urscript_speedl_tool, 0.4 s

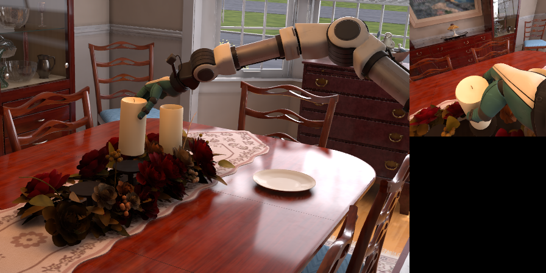R -175 384 1545, -59 74 -31, -47 0 89, 69, tips 15 9 125, 20 97 127, 3 90 126, -12 91 122. Camera 1406, 1 28 96, 100 -5 0

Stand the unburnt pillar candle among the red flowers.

speedl(in_tool([-0.051, -0.002, 0.065, 0.00, 0.00, 0.00]), a=5)
rq_move(113)
set_thumb([0.000, 0.000, 0.000])
set_index([0.000, 0.000, 0.000])
set_middle([0.000, 0.000, 0.000])
set_ring([0.000, 0.000, 0.000])
